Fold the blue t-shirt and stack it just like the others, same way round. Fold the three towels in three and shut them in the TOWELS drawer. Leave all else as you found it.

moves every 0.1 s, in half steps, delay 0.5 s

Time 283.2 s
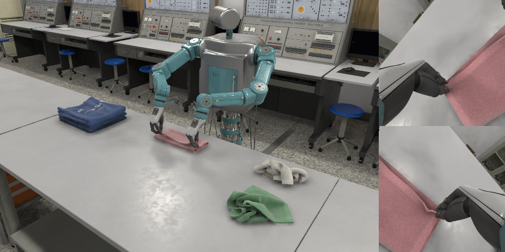C525 R458687636517596523444529422000t515544624i522551626m503552626e457627717 L505687601518596522560472574000t515460625i522450626m505452626e581630632

R498500499t505533482 Lt504463481i496524488
Rt503522489i498487494m501494495 Lt503474488i498514493m500504496
R499500497t501498498i500503499m501507499 Lt501497496i499496499m499488500
R497500497t501484500i500511499m501513499 L501500498t499513499i498483500m499482500
R497498497t501479501i500517500m501515500 L499500497500498500500t499517500i497482500m499485500
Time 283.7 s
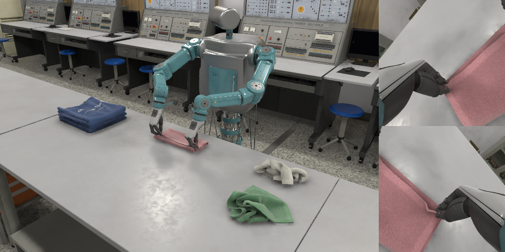C525 R458688636518595525444531423000t515544624i522551626m503552626e458627716 L505688601520595524560469574000t515460625i522450626m505452626e579630633

R498498495t500479501i500517499m501512500 Lt500518501i498483499m500486500
R498500495t500491500i500509500m500506500 L497498497t500508500i499493500m500493500
R498500495499500502500t500498500i500502500 Lt500502500
R496498492t500502500 L496498494499500502500t500499500
R493498489499500502500m500499500 L494498492i500501500
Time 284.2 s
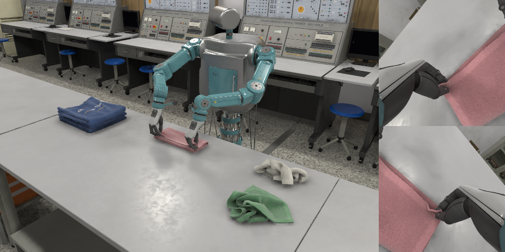C525 R458688636518595525444531423015t516532624i521561625m504564625e458627715 L505688601520595524559469574017t515469624i522437625m504437625e578630633

R491498489497500501500i500499500 L493498489497500501500m500501500
R491500489495500502500 L491500489497500503500
R492500487494500504500 L492500487495500502500
R492498487496500505500 L490498486494500504500
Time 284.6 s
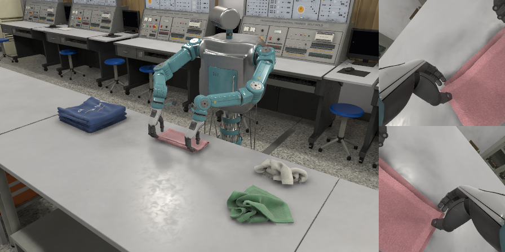C525 R457687635518595525444530423032t515523624i521570626m504570625e459626714 L505687600519595524559469574032t515477624i521430625m504430625e578629633

R492494487494500504500 L492494487494500504500
R491490489492500504500 L493490489494500506500
R494484494492500506500e487490508 L494484492492500506500
R499478497491500507500 L499478496491500507500
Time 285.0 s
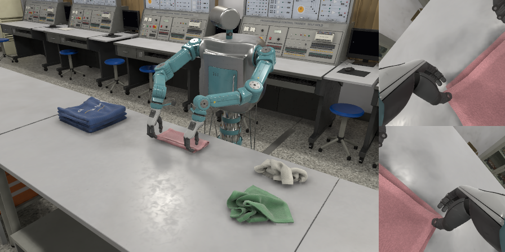C525 R455687632516596523444528422030t515524624i521569626m504569625e460626713 L503687598517596522560472575030t515476624i521430625m504431625e576629634

R504466501489500509500 L504466499489500509500e537494483
R507458504486500510500 L509458503486500510500e545492480
R511452506486500510500 L511454504488500511500
R512454508487500508500 L513454505488500511500
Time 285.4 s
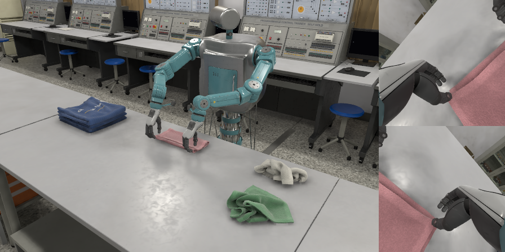C525 R453686629513597518443523421030t515524624i521569626m504569625e460625713 L501685595514597518561477576030t515476624i521430625m504431625e576628633

R512456508487500508500 L514456507488500511500
R511458510489500509500 L516458510488500511500
R513460513489500509500 L515462512489500509500
R513464513489500507500 L517464512491500507500
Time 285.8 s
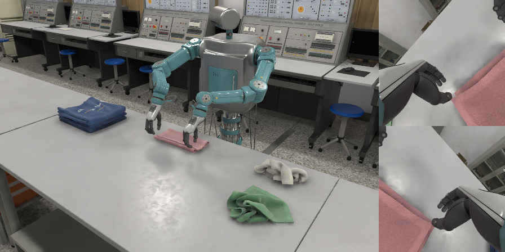C525 R454677629505600508442510419030t515524624i521569626m504569625e454623718 L502677595506599508562490578030t515476624i521430625m504431625e585627630

R513468513491500507500 L515466512492500506500
R511470510494500506500e489486509 L514470509492500506500
R508482507 L508482507
hold
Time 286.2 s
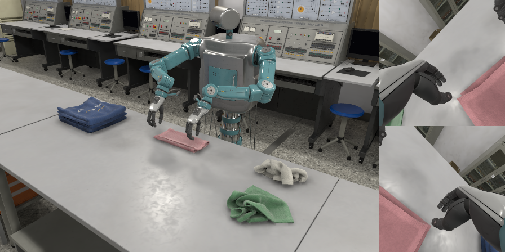C525 R457668631499600499441498419030t515524624i521569626m504569625e450621722 L505668596499600498562502578030t515476624i521430625m504431625e593626627

R500500500500500500500 L500500500
hold
hold
B499504500
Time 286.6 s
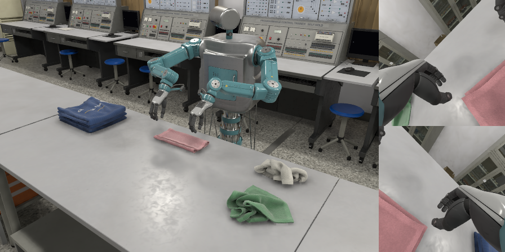C525 R459662633495600493442491419030t515524624i521569626m504569625e447619724 L508662598495600493562509578030t515476624i521430625m504431625e598626626

B498511500
B498518500
B497526499
B496533499
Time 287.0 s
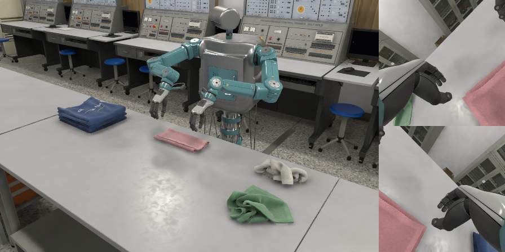C525 R459662633495600493442491419030t515524624i521569626m504569625e447619724 L508662598495600493562509578030t515476624i521430625m504431625e598626626

B495539499
B495545499
B494551499
B493555499
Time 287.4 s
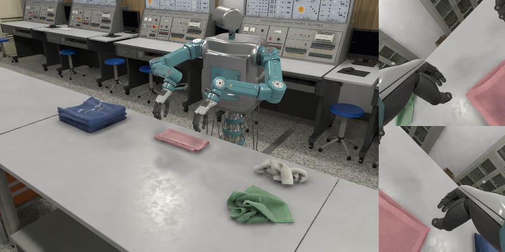C525 R465662630495600493442491419030t515524624i521569626m504569625e454619721 L514662594495600493562508578030t515476624i521430625m504431625e605626623

B493559499
B492563499
B492566499
B492567499
